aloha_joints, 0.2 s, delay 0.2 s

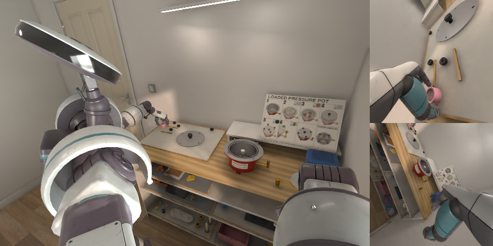R joints 46 103 -36 128 86 -34 -28, 545 -452 1138, 37 -27 -89, 58 81 -1, 34, tips 21 21 153, 21 96 155, 9 54 93. L joints 17 53 24 69 71 -61 -72, 566 853 861, 16 32 -93, -89 46 1, 40, tips 21 -16 153, 21 -100 155, 9 -54 93. Torso joints 527. Base. Camera 76 -598 1640, 39 79 -46, 87 -49 -10
[0.294, 0.918, 0.419, 1.196, 1.235, -1.072, -1.249, 0.34, 0.021, -0.016, 0.153, 0.021, -0.100, 0.155, 0.009, -0.054, 0.093, 0.798, 1.802, -0.635, 2.233, 1.509, -0.601, -0.495, 0.29, 0.021, 0.021, 0.153, 0.021, 0.096, 0.155, 0.009, 0.054, 0.093, 0.527, 0.000, 0.000, 0.000]

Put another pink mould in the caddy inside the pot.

[0.292, 0.917, 0.421, 1.198, 1.235, -1.072, -1.248, 0.26, 0.021, -0.023, 0.153, 0.021, -0.096, 0.155, 0.009, -0.054, 0.092, 0.798, 1.802, -0.635, 2.232, 1.509, -0.602, -0.496, 0.29, 0.021, 0.021, 0.153, 0.021, 0.096, 0.155, 0.009, 0.055, 0.092, 0.527, 0.000, 0.000, 0.000]
